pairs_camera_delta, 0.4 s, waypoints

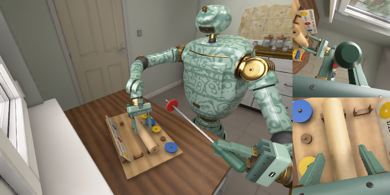R -15 154 673, 19 98 1, -90 18 -40, 66. L 199 137 371, -89 -23 39, -4 -83 -56, 25. Base. Camera 520, -5 -88 -48

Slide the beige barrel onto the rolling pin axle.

R: position x=+3 y=+26 z=+10 rotation rx=-0.6 ry=+0.2 rz=+0.0 | L: position x=-1 y=+0 z=+1 rotation rx=+0.6 ry=+0.5 rz=-0.5 grip=-24 | base forward=+0 left=-1 turn_left=+0.0
